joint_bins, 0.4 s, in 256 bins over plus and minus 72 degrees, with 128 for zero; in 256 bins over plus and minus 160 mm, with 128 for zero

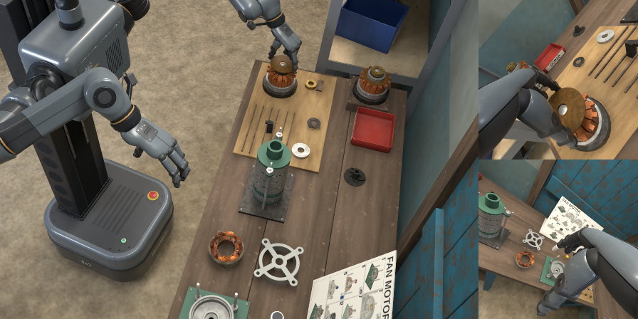R joints 40 102 -1 128 97 -85 48, 478 -288 1185, 0 0 -100, 100 0 0, 96, tips 17 -13 122, 29 106 123, 6 107 125, -18 107 121. L joints 102 110 -120 119 82 -32 23, 536 427 924, 0 0 -100, -99 16 0, 58, tips 17 4 124, 28 -95 126, 6 -45 63, -14 -43 56. Torso joints 589. Base. Camera 877 -877 2143, -20 56 -80, 91 41 5

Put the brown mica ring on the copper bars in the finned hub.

128 128 128 128 128 128 128 255 128 128 128 128 128 128 128 128 128 128 128 128 124 126 126 127 123 133 132 113 127 128 127 128 128 128 128 128 128 128 128 128 128 128 128 128
